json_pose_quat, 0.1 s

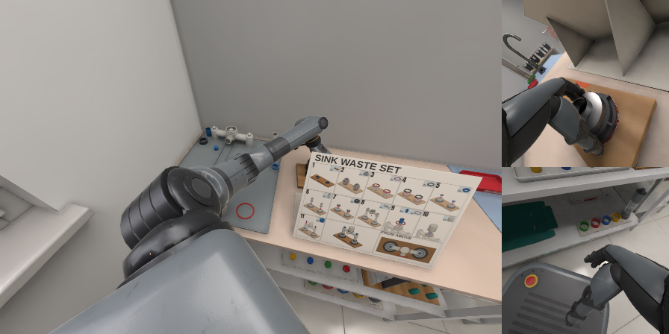R 190 -66 437, -37 37 -85, 90 -9 -43, 96, tips 17 -13 122, 29 106 123, 6 107 125, -18 107 121. L 648 302 859, 6 -4 -100, -26 96 -6, 88, tips 16 9 123, 28 -98 125, 6 -93 125, -13 -40 64. Base. Head 54 46. Camera 96 65 1420, 41 56 -72, 81 -59 0
{"right": {"position": [0.190, -0.066, 0.437], "rotation": [0.272, -0.737, -0.618, 0.022], "gripper": 0.096, "thumb": [0.017, -0.013, 0.122], "index": [0.029, 0.106, 0.123], "middle": [0.006, 0.107, 0.125], "ring": [-0.018, 0.107, 0.121]}, "left": {"position": [0.648, 0.302, 0.859], "rotation": [0.025, -0.134, 0.990, -0.024], "gripper": 0.088, "thumb": [0.016, 0.009, 0.123], "index": [0.028, -0.098, 0.125], "middle": [0.006, -0.093, 0.125], "ring": [-0.013, -0.040, 0.064]}, "base": [0.000, 0.000, 0.000], "head": [0.943, 0.800]}

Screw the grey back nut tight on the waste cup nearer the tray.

{"right": {"rotation": [0.272, -0.737, -0.618, 0.023], "index": [0.029, 0.106, 0.124]}, "left": {"position": [0.649, 0.301, 0.851], "rotation": [0.025, -0.117, 0.993, -0.025], "gripper": 0.073, "thumb": [0.014, -0.001, 0.125], "index": [0.028, -0.096, 0.126], "middle": [0.006, -0.091, 0.125], "ring": [-0.013, -0.040, 0.065]}, "head": [0.940, 0.799]}
